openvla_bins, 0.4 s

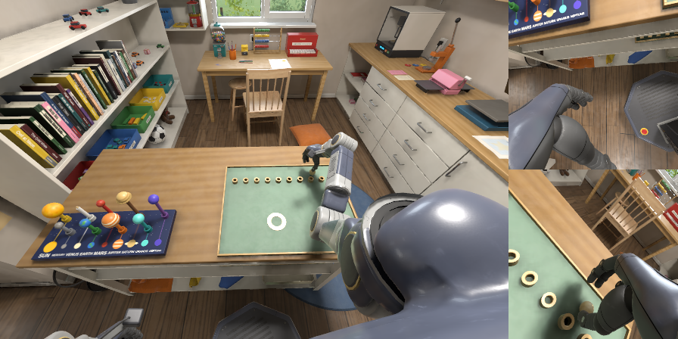R 258 -23 881, 0 67 74, -33 -70 64, 45, tips 15 17 124, 24 77 125, 6 77 126, -10 40 67, -21 39 60. L -261 422 417, 31 88 35, 50 16 -85, 96, tips 15 12 123, 21 -106 124, 4 -106 125, -13 -107 122, -28 -104 102. Base. Head -26 48. Camera 728, 0 -67 -74

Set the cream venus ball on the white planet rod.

150 136 150 128 130 132 120 128 128 128 128 128 128 128 128 128 128 128 128 128 128 128 128 128 128 128 128 128 255 128 128 128 128 128 128 128 128 128 128 128 128 128 128 128 128 128 128 128 128
